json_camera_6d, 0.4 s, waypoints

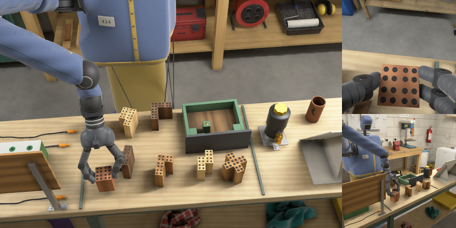R -228 204 1324, 9 94 33, -99 12 -4, 49, tips 0 -36 176, 15 36 177, -15 36 177. Base. Camera 1258, -3 -62 -78
{"arm": {"position": [-0.228, 0.204, 1.324], "rotation": [0.079, 0.321, -0.944, -0.992, 0.115, -0.044], "gripper": 0.049, "thumb": [0.000, -0.036, 0.176], "index": [0.015, 0.036, 0.177], "middle": [-0.015, 0.036, 0.177]}, "base": [0.000, 0.000, 0.000]}

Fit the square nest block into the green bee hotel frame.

{"arm": {"position": [-0.227, 0.156, 1.267], "rotation": [0.085, 0.321, -0.943, -0.991, 0.122, -0.048], "gripper": 0.034, "thumb": [0.000, -0.015, 0.170], "index": [0.015, 0.020, 0.173], "middle": [-0.015, 0.019, 0.173]}, "base": [0.000, 0.000, 0.000]}
